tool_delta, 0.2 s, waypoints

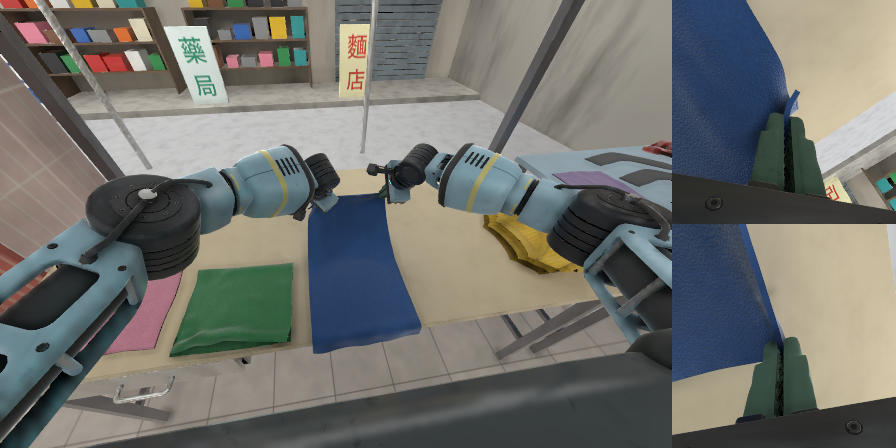R 149 440 576, -19 82 55, -5 -56 83, 3. L -63 445 539, -13 82 55, -71 -47 52, 3. Base. Head -8 45. Camera 1396, 0 71 71, 100 0 0

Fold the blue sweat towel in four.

R500499501500500500498 L500500500500500500502 B500500500
